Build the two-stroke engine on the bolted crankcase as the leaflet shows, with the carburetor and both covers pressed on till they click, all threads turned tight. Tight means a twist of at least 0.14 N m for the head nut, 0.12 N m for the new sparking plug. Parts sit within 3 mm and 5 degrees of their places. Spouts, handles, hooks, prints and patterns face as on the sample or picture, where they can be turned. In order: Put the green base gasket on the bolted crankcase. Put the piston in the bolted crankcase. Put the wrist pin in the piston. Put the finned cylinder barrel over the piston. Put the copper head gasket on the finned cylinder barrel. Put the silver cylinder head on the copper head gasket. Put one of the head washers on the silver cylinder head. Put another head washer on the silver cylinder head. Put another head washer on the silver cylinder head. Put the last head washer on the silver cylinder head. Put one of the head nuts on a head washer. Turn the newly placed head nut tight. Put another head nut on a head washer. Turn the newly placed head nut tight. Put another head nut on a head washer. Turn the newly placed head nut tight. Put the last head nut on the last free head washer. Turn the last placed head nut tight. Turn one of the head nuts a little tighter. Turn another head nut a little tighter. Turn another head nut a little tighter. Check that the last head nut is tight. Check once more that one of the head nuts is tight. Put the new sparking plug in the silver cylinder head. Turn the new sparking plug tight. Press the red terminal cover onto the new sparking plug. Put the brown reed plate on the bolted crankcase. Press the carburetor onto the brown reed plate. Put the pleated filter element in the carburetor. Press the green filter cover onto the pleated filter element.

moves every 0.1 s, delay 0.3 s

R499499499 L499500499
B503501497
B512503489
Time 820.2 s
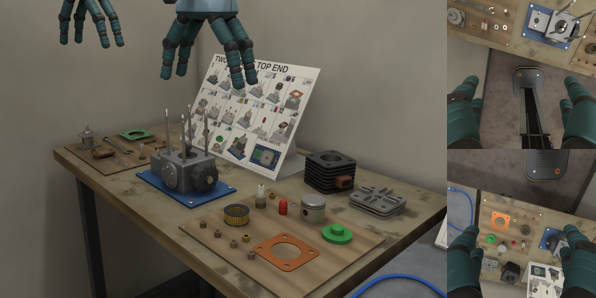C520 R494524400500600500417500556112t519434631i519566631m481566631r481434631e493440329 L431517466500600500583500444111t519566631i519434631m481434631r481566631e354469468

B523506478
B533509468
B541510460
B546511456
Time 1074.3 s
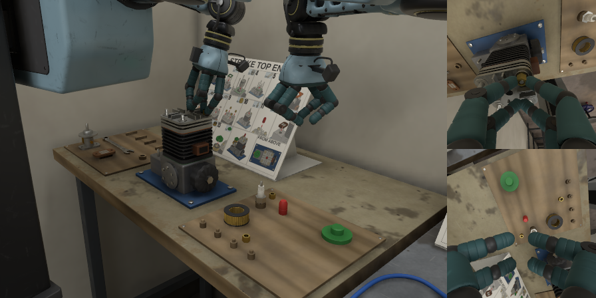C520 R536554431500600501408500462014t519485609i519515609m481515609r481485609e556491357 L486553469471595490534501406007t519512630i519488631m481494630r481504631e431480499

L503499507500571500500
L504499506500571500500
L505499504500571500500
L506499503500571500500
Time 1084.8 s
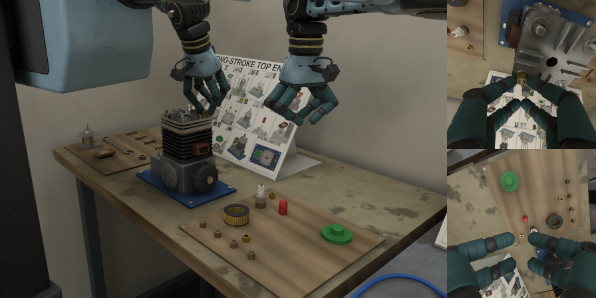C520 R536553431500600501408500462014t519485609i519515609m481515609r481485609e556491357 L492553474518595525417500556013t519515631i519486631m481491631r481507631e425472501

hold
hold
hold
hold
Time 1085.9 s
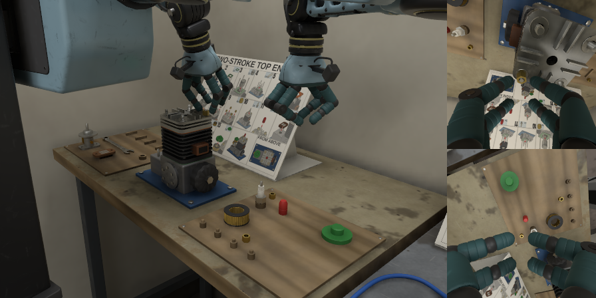C520 R536554431500600501408500462014t519485609i519515609m481515609r481485609e556491357 L492552474518595525417500556021t519519630i519482631m481481631r481519631e425471501

L490488522498463501500
L490495522498457501500
L490500521498454500500e503501499
L491503519498453500500
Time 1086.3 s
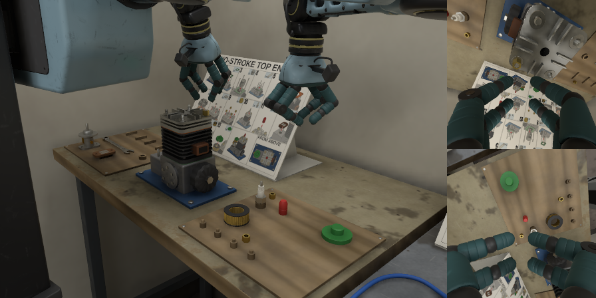C520 R536553431500600501408500462014t519485609i519515609m481515609r481485609e556491357 L490546478512595527408500538022t519519630i519481631m481481631r481519631e423469501

L491504518498453500500
L492505516498452500500
L492506516498452499500
L493506515499452498500
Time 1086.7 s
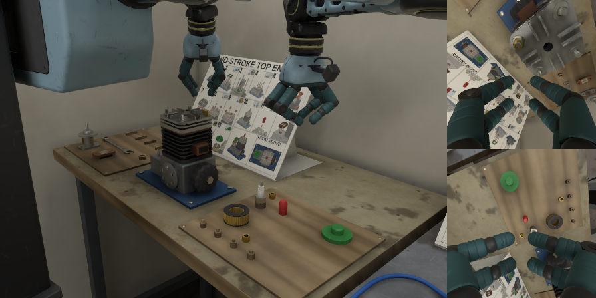C520 R536554431500600501408500462014t519485609i519515609m481515609r481485609e556491357 L487546485496596527401500485022t519519630i519481631m481481631r481519631e423469501

L493507514499452498500
L493507514499452498500
L493507513499453498500e495506503
L493507513499453498500e495505503
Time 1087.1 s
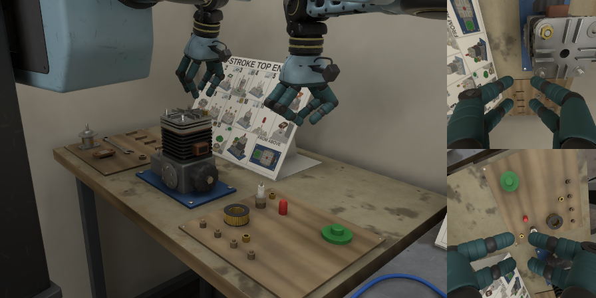C520 R536554431500600501408500462014t519485609i519515609m481515609r481485609e556491357 L485548490484597518425500434022t519519630i519481631m481481631r481519631e424472502

L493507513500452497500
L493507513500452497500
L492507512500452497500
L492508512500452497500
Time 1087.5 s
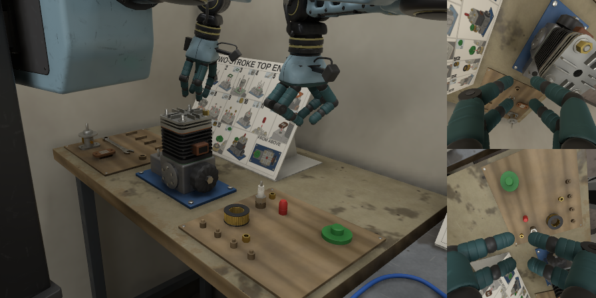C520 R536554431500600501408500462014t519485609i519515609m481515609r481485609e556491357 L483551494479598506473500404022t519519630i519481631m481481631r481519631e422474503

L493508512501452498500
L493508512501452498500
L493508512502452498500
L493508511502453498500e485500504
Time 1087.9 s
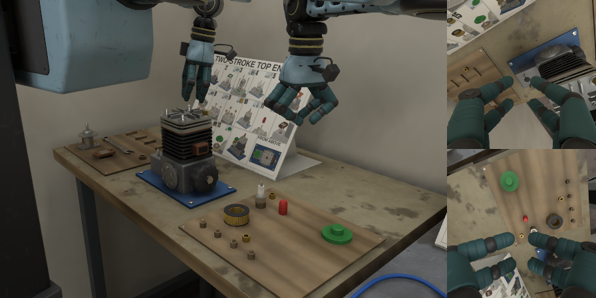C520 R536553431500600501408500462014t519485609i519515609m481515609r481485609e556491357 L481553498482598494530500404022t519519630i519481631m481481631r481519631e418476505

L492509511502453498500
L492508511502452498500
L493508511502452499500
L493509511502452499500
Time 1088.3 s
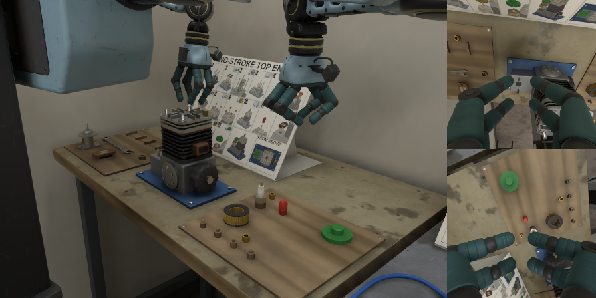C520 R536554431500600501408500462014t519485609i519515609m481515609r481485609e556491357 L479556502489599488576500435022t519519630i519481631m481481631r481519631e412478507

L493510511503452500500
L493510511503452500500
L493510511503452500500e491497501
L492510512502452500500
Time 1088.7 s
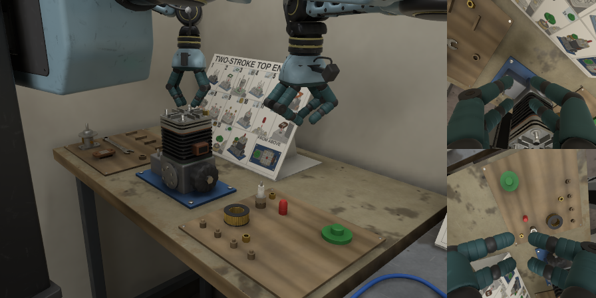C520 R536553431500600501408500462014t519485609i519515609m481515609r481485609e556491357 L477560506498599487599500487022t519519630i519481631m481481631r481519631e407478508

L492511513502452501500
L492512513502452501500
L492513514502452502500
L491514516502452502500
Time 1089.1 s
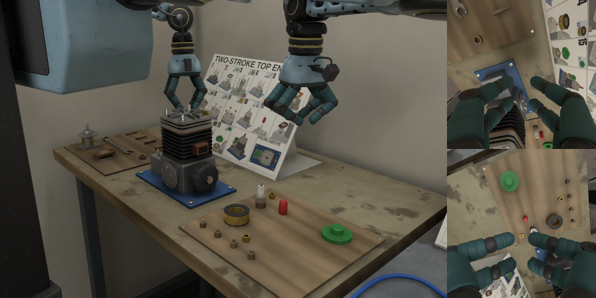C520 R536553431500600501408500462014t519485609i519515609m481515609r481485609e556491357 L475563511504599491590500543022t519519630i519481631m481481631r481519631e403477509

L490517519502453502500
L488521524501455502500e499515502
L483530535501466501500
L478539544501477501500
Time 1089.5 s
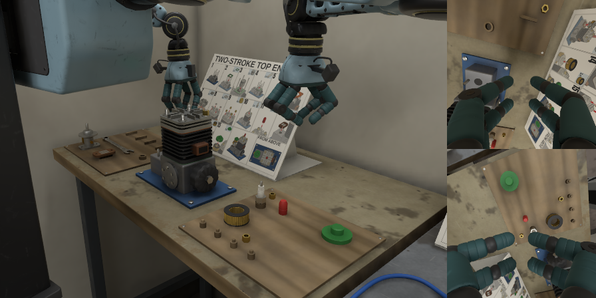C520 R536553431500600501408500462014t519485609i519515609m481515609r481485609e556491357 L472568516506600496553501585022t519519630i519481631m481481631r481519631e401478509

L475542549
L476538548
L480528540
L485519528
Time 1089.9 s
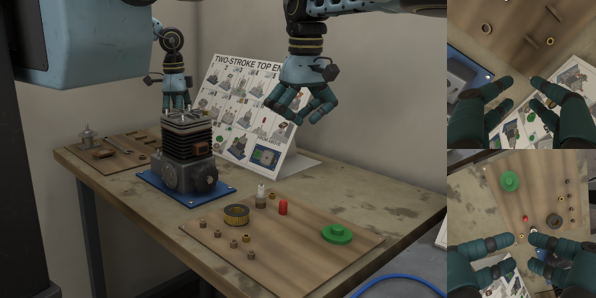C520 R536553431500600501408500462014t519485609i519515609m481515609r481485609e556490357 L467579528505600498517501599022t519519630i519481631m481481631r481519631e400484509

L491510516
hold
hold
L500499499500500500500
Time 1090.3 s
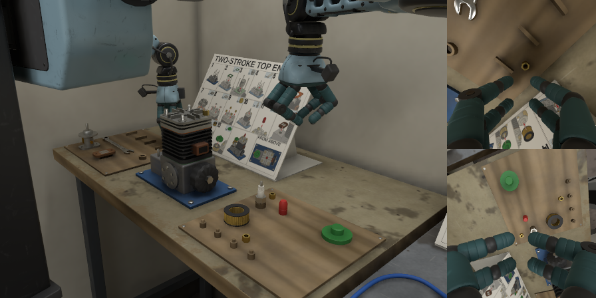C520 R536553431500600501408500462014t519485609i519515609m481515609r481485609e556490357 L460589541505600499515501599022t519519630i519481631m481481631r481519631e401492509

hold
hold
hold
hold
hold
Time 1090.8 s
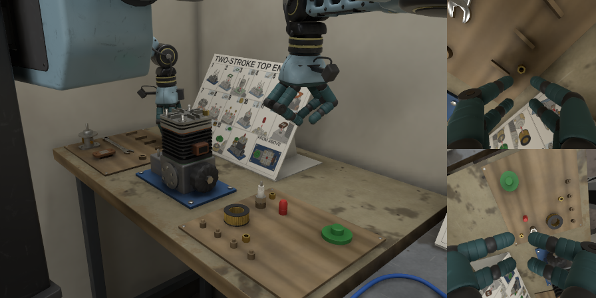C520 R536553431500600501408500462014t519485609i519515609m481515609r481485609e556490357 L460589543505600499515500599022t519519630i519481631m481481631r481519631e402493509

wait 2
L498500498500503497500
L497503498499507495500
L495509498498511491500
L494515498498513490500
L494518499498510492500
L497517499
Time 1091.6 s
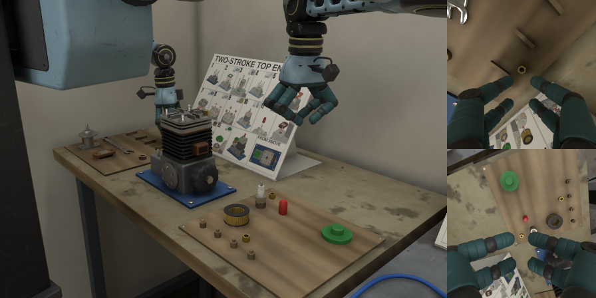C520 R536553431500600501408500462014t519485609i519515609m481515609r481485609e556490357 L460590542508600498520500598022t519519630i519481631m481481631r481519631e400494509

L498513499
L500509499
hold
hold
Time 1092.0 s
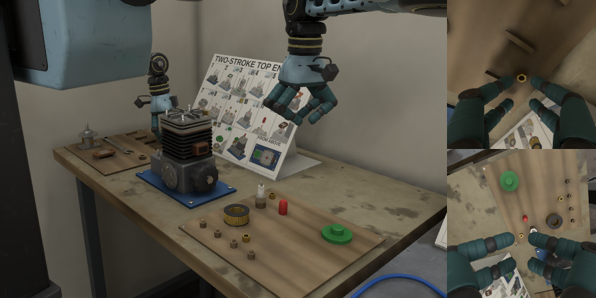C520 R536553431500600501408500462014t519485609i519515609m481515609r481485609e556490357 L458596542516598494530501595022t519519630i519481631m481481631r481519631e397498508

hold
Lt500496500i500505500m500504500r500495500
hold
Li500505500m500504500r500495500
L499500499t500496500i500505500m500504500r500495500
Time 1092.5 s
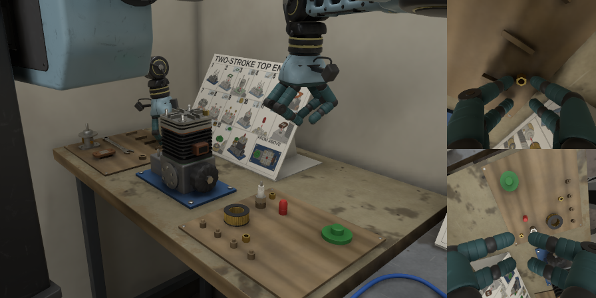C520 R536553431500600501408500462014t519485609i519515609m481515609r481485609e556490357 L458598542516598494530500595021t519519630i519482631m481481631r481519631e398500508

Li500505500m500504500r500495500
Lt500496500i500505500m500504500r500495500
Lt500501500i500500499m500504500r500495500
Lt500502500i500500499m500504500r500495500
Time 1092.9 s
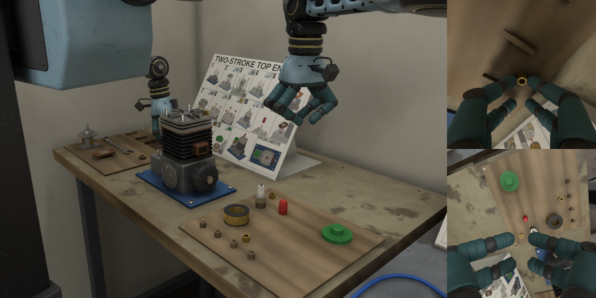C520 R536553431500600501408500462014t519485609i519515609m481515609r481485609e556490357 L458597542516598494530500595011t519514631i519487631m481486631r481513631e398500508

Lm500504500r500495500
Lm500504500
Lm500504500
Lm500505500
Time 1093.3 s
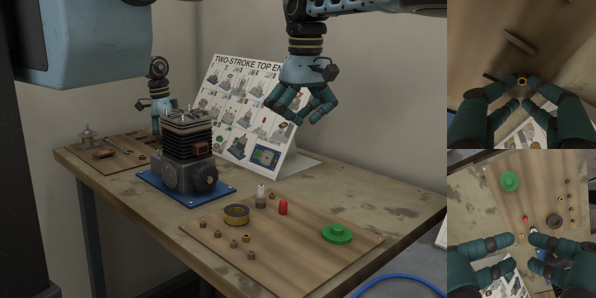C520 R536553431500600501408500462014t519485609i519515609m481515609r481485609e556490357 L458598542516599494530500595012t519515631i519487631m481490631r481507631e398500508

Lt500497499i500505498m500505497r500494497
Lt500494498i500509497m500508496r500489495
Lt500495499i500507498m500506497r500491496
hold
Li500506498m500507497
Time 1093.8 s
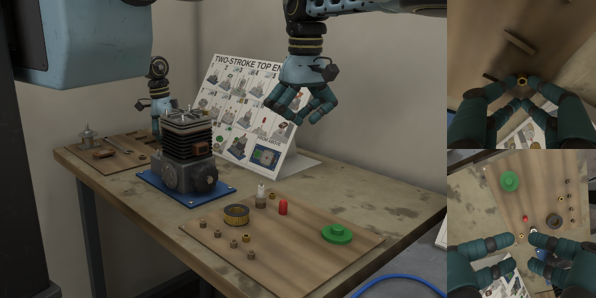C520 R536553431500600501408500462014t519485609i519515609m481515609r481485609e556490357 L458598542516598494530500595011t519515631i519487631m481493631r481506632e398500508

Li500507497r500491496
Lt500495498i500508497m500508496
Lr500490496
Lm500509496
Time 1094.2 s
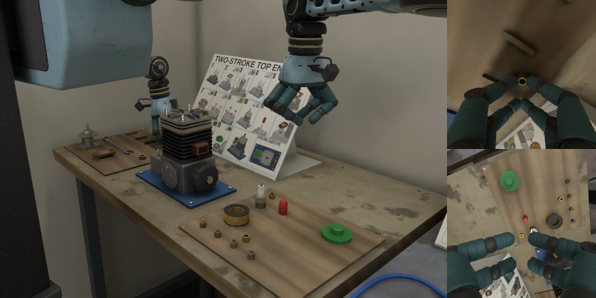C520 R536553431500600501408500462014t519485609i519515609m481515609r481485609e556490357 L458598542516598495530500595009t519514631i519488631m481493631r481505631e398500508

Lt500498499i500504499m500505498r500495498
Lt500501500i500501500m500501500r500501500
Lt500503500i500498500m500498500r500503500
Lt500504500i500496500m500496500r500504499
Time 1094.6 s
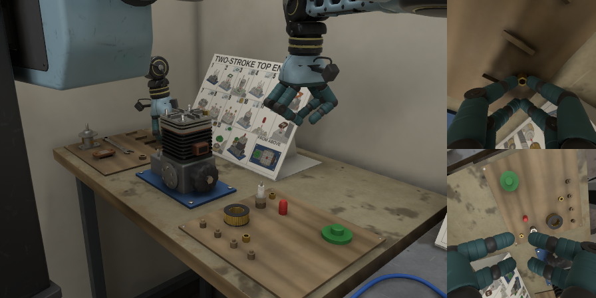C520 R536553431500600501408500462014t519485609i519515609m481515609r481485609e556490357 L458598542516598495530500595008t519513630i519489630m481493631r481504631e398500508

Li500496500r500503499
Lm500497500
Lt500502500i500497500
hold
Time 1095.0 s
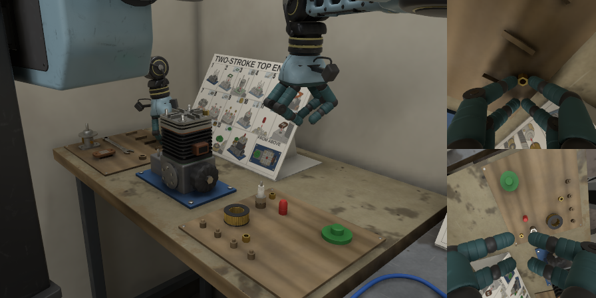C520 R536553431500600501408500462014t519485609i519515609m481515609r481485609e556490357 L458598542516598494530500595014t519517630i519486630m481490631r481508631e398500508

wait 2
Lt500497501i500503501m500505500r500496501
L499500499
Lt500496500i500504500m500505500r500496500
Lt500495500i500505500m500505500r500497500
Lt500495500i500505500
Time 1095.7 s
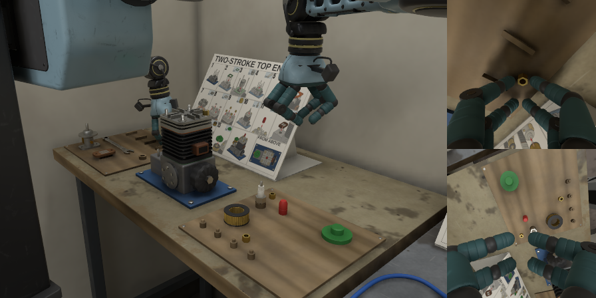C520 R536553431500600501408500462014t519485609i519515609m481515609r481485609e556490357 L458598542516598495530500595017t519518631i519484631m481490631r481508631e398500508

Lt500495500i500505500
Lt500498499i500505498m500505497r500494497
Lt500494497i500511495m500511494r500488494
Lt500491495i500516492m500517491r500482490
Lt500490495
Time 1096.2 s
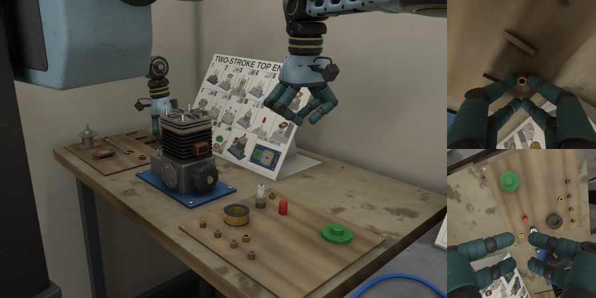C520 R536553431500600501408500462014t519485609i519515609m481515609r481485609e556490357 L458597542516599495530500595010t519513632i519487632m481493632r481507632e398500508

Lt500490496i500515493r500482491
hold
Lr500483491
Lt500494498i500510496m500512495r500488494
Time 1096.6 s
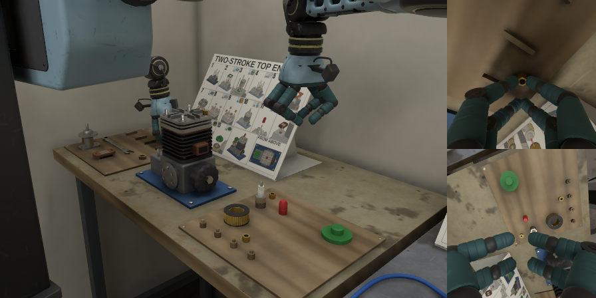C520 R536553431500600501408500462014t519485609i519515609m481515609r481485609e556490357 L458598542516599494530500595007t519513630i519489631m481494631r481505631e398500508

Li500509497m500510496r500489495
Li500510496m500512494r500487494
Lt500492497i500513494m500515492r500485492
L499498499t500490496i500514493m500517491r500483491
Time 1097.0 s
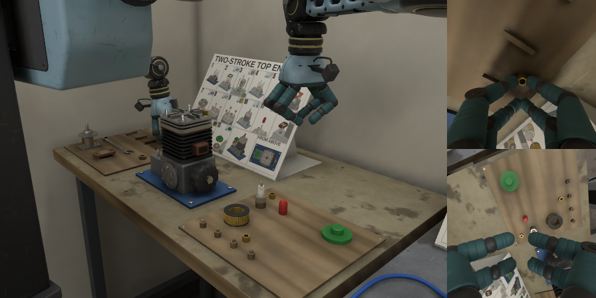C520 R536553431500600501408500462014t519485609i519515609m481515609r481485609e556490357 L458598542516599494530500595008t519513630i519489631m481494631r481505631e398500508

L499494499i500515493
L500487497t500492497i500513495m500515493r500485492
L501481492500499500500t500495498i500508497m500510495r500490495
L503474479500497500500t500496499i500506498m500508497r500492496
L506469465500494500500
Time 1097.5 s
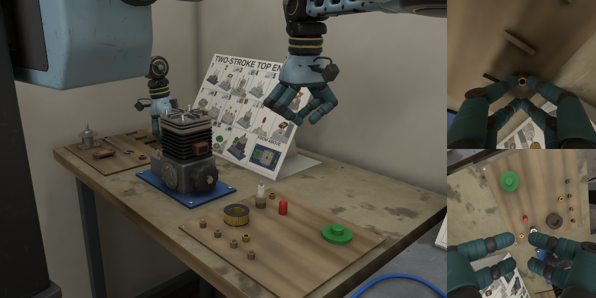C520 R536553431500600501408500462014t519485609i519515609m481515609r481485609e556490357 L458597542516598494530500595007t519513630i519489630m481494631r481505631e398499508

L508463453500491500500i500508497m500509496r500490496
L509459445500489500500t500494498i500509496m500511495r500489495
L510457442499488500500t500493498i500511496m500513494r500487494
L510456441499487500500t500492497i500513495m500514493r500486493e488480499
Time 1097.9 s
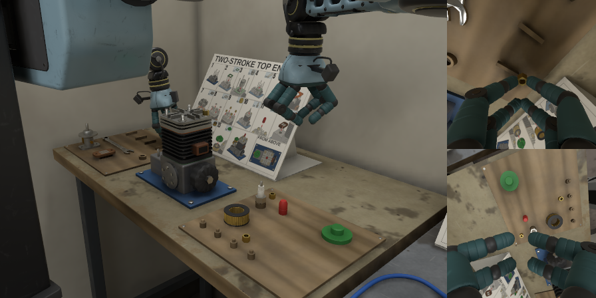C520 R536553431500600501408500462014t519485609i519515609m481515609r481485609e556490357 L460590536517599495527500596009t519514631i519488631m481493631r481505631e393493509

L510455442499486500500t500491497i500514494m500516492r500484492
L510454443499485500500t500490496i500516493m500517491r500483491
L510454443499485500500
L510455442499486500500
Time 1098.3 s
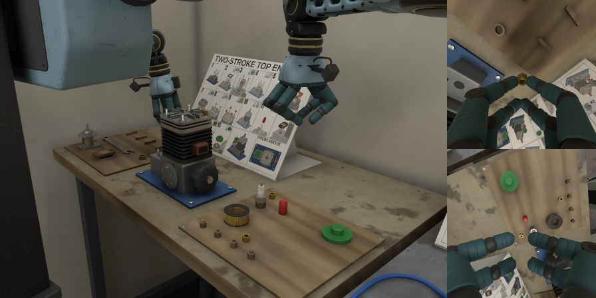C520 R536553431500600501408500462014t519485609i519515609m481515609r481485609e556490357 L463575518517598498513500599008t519513631i519489631m481494631r481505631e387484509

L511457440499487500500
L511461440499489500500e523478498
L510470443499491500500
L508480449499493500500
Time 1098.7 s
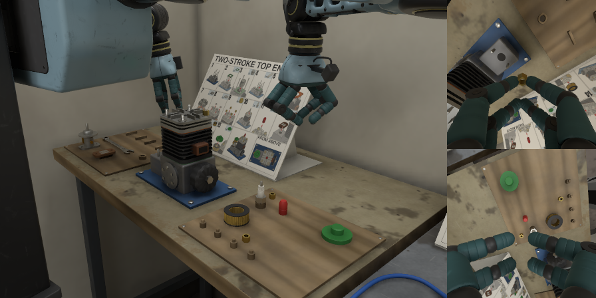C520 R536553431500600501408500462014t519485609i519515609m481515609r481485609e556491357 L467560499518598501496500600007t519513631i519489631m481494631r481505631e387477509

L506491461499495500500
L504498474
L501501486
Lt500494497i500511495m500512494r500487493
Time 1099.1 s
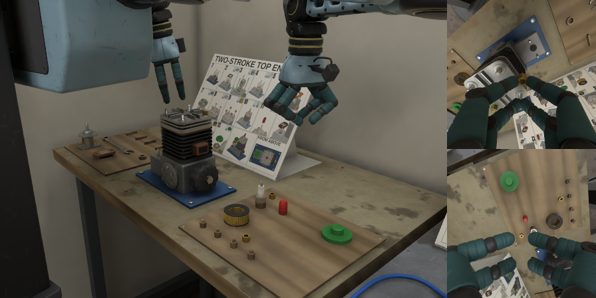C520 R536553431500600501408500462014t519485609i519515609m481515609r481485609e556491357 L471549480518598503484500599007t519513631i519489631m481494631r481505631e395471508

Lt500496499i500507497m500508496r500492496
hold
hold
Li500507497r500491496
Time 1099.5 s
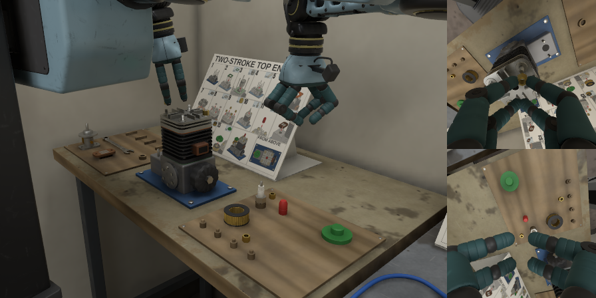C520 R536554431500600501408500462014t519485609i519515609m481515609r481485609e556491357 L473548473517598503482500598008t519513631i519489631m481494631r481505631e400470508

L499501499
L498502499499500500500
L497504499
L497505499
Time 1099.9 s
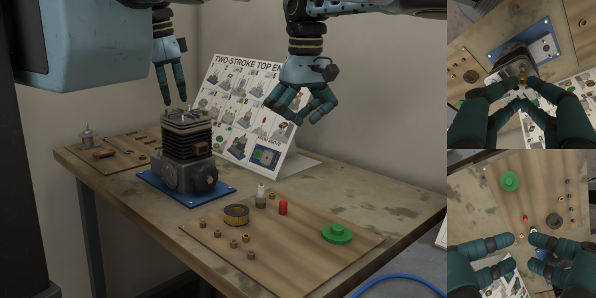C520 R536553431500600501408500462014t519485609i519515609m481515609r481485609e556491357 L472548473517598503482501598009t519514631i519489631m481494631r481505631e400470508

L498506499499500500500
L499507499
L499507500
L499507500
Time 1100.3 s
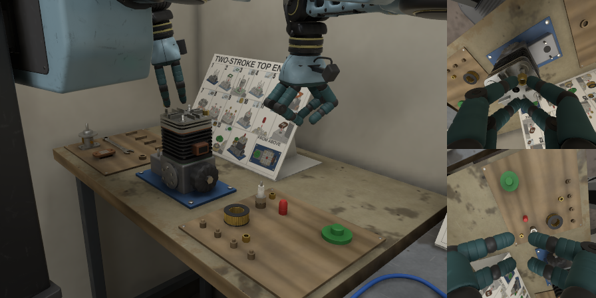C520 R536553431500600501408500462014t519485609i519515609m481515609r481485609e556491357 L472550473517598502482501598009t519514631i519489631m481493631r481505631e400471508

L498506499
L498504499
L499504499
L499504499
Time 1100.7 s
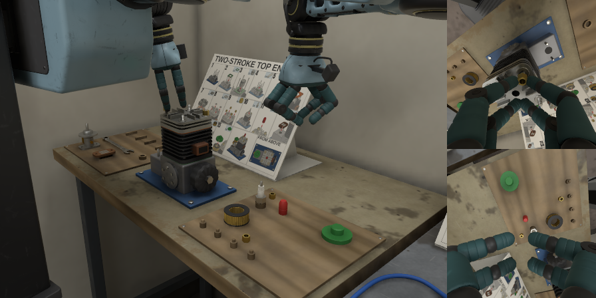C520 R536553431500600501408500462014t519485609i519515609m481515609r481485609e556491357 L472552473517598501482502598009t519514631i519489631m481493631r481505631e400472508

Lt500495498m500509496r500490496
L499499499t500493497i500509496m500512495r500488494
L499499500t500492497i500510496m500513494r500487494
hold
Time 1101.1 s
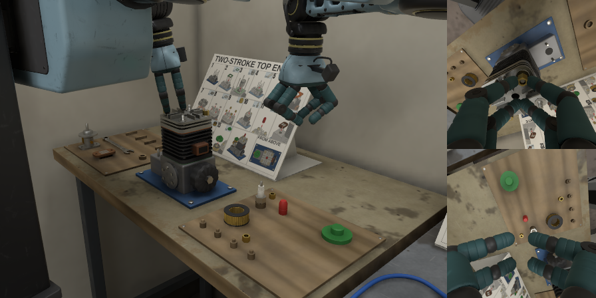C520 R536553431500600501408500462014t519485609i519515609m481515609r481485609e556491357 L472554473517598501482502598008t519514631i519489631m481493631r481505631e400473508

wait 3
L499500498500509500500t500494498i500508497m500510495r500490495
L499500496500521500500
L499500494500536500500r500489495
L498500493500548500500
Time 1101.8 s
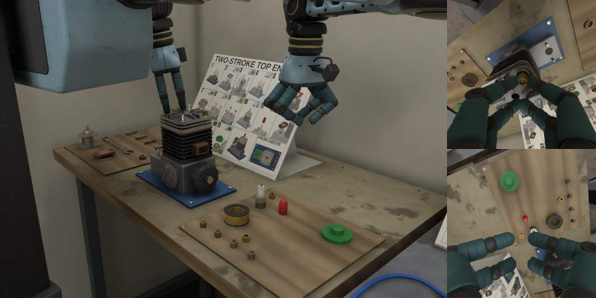C520 R536553431500600501408500462014t519485609i519515609m481515609r481485609e556491357 L472553473517599501482502598008t519513631i519489631m481494631r481505632e400473508

L496500492500560500500t500492497i500510496m500513494r500487494e498502501
L494500491500567500500t500491497i500513495m500515493r500485493e500502501
L492500492500572499500t500490496i500515494m500517492r500483491e503503500
L491500493500573499500t500489495i500517492m500519490r500481489
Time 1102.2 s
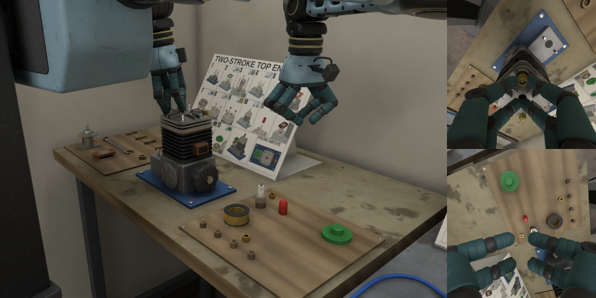C520 R536553431500600501408500462014t519485609i519515609m481515609r481485609e556491357 L472554471516599495517502598008t519513631i519489631m481494631r481505632e400474508

L490500495500574499500t500487495i500518491m500520489r500479488
L489500497500574500500t500487494i500519490m500521488r500478487
L489500499500574500500
L489500502500574500500e512501499
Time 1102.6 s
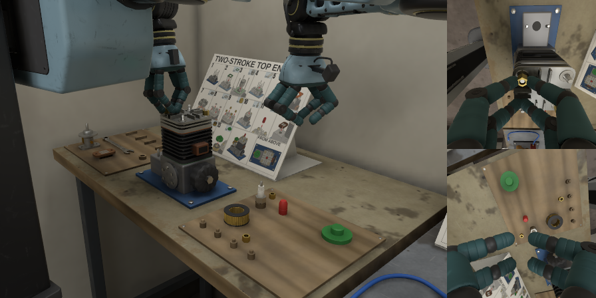C520 R536554431500600501408500462014t519485609i519515609m481515609r481485609e556491357 L470554468508599485584502555007t519513631i519489631m481494631r481505631e400475509

L490500504500574500500e514500498
L491499506500574500500e513500498
L493499507500574500500e512499498
L494500509500573500500e510499498
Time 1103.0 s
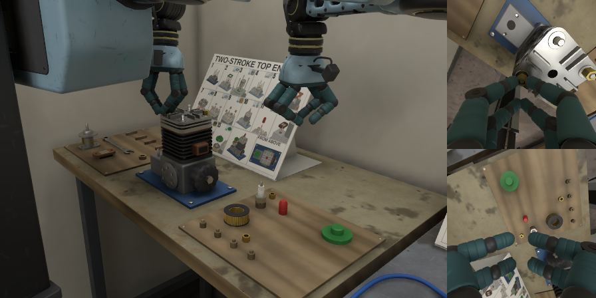C520 R536553431500600501408500462014t519485609i519515609m481515609r481485609e556491357 L466554468493599484596502471007t519512630i519489631m481494631r481504631e404477508

L497500509500573500500e509498498
L499500509500574500500e507496498
L501499509500574500500e505495498
L503499509500574500500e503495498
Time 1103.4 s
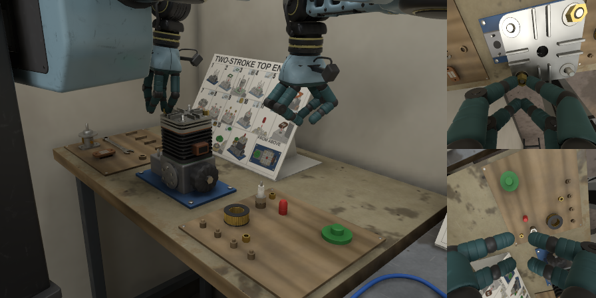C520 R536553431500600501408500462014t519485609i519515609m481515609r481485609e556491357 L463554470484599495539502408007t519512630i519489631m481494631r481504631e408476508

L505499508500573500500e500495499
L507500506500573500500
L508500504500573500500
L509500502500573500500
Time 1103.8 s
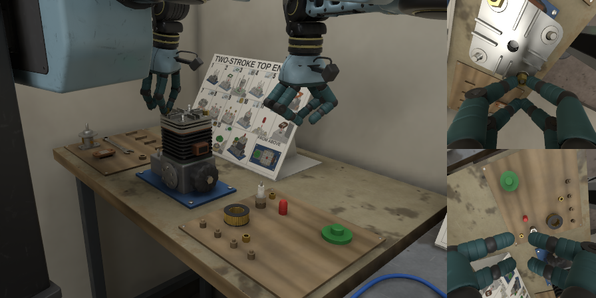C520 R536553431500600501408500462014t519485609i519515609m481515609r481485609e556491357 L463554474486599509455502411007t519512630i519489631m481494631r481504631e410475507

L509499500500569500500
L508499498500563500500
L506499497501551500500e492496501
L504499497501539500500e495496500
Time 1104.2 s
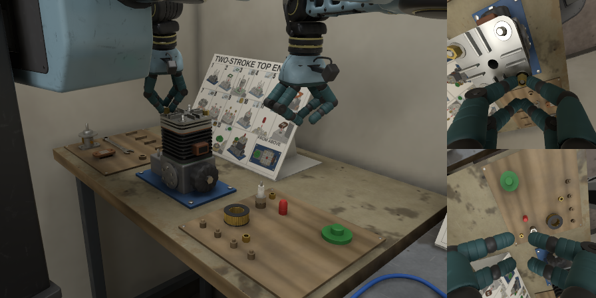C520 R536553431500600501408500462014t519485609i519515609m481515609r481485609e556491357 L467554476498599517403502477007t519513630i519489630m481494631r481504631e408474507

L502499498500523500500e498497499
L501500498500511500500
hold
L499499499t500492497i500513494m500515492r500485492
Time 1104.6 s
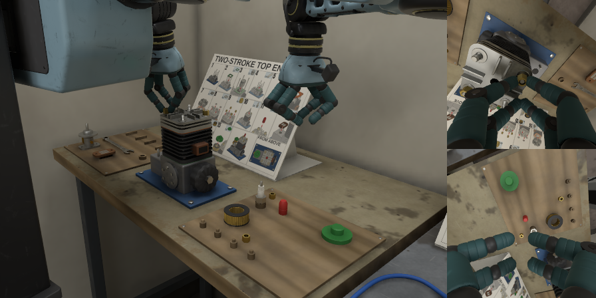C520 R536554431500600501408500462014t519485609i519515609m481515609r481485609e556491357 L469554476508598515409502540007t519513630i519489630m481494631r481504631e405473508

Lt500494498i500510496m500512494r500488494
Lt500496499i500507498m500510496r500490496
Lt500497499i500504499m500505498r500495498
L499499499t500499499i500501499m500501499r500499499
L498498500500495500500t500501499i500499499m500499499r500501499
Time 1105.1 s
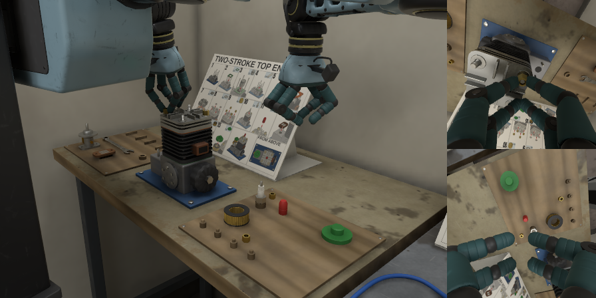C520 R536553431500600501408500462014t519485609i519515609m481515609r481485609e556491357 L470554476510598514413501549006t519513630i519490630m481494631r481505631e405472508

L497498500500486500500t500503499i500497499m500497499r500503499
L496497501500473500500t500505500i500495500m500491500r500510500
L494498501500460500500t500506501i500495500m500491500r500511500
L492498501501447500500t500502501i500497501
L490499499501438500500t500499501
